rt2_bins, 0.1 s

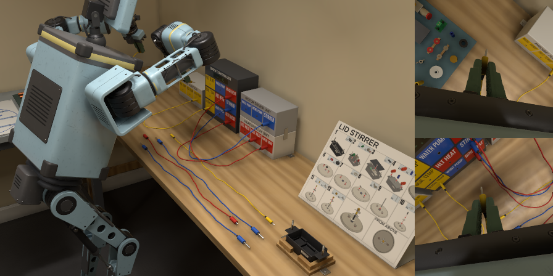R 488 -30 256, 38 -26 -89, -57 -83 0, 10. L 567 445 251, 45 12 -88, 27 -96 1, 10. Base. Camera -660 -1529 970, 57 68 -47, 77 -64 0

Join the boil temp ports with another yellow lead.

0 137 140 125 126 124 141 254 133 113 122 128 123 114 255 128 128 128
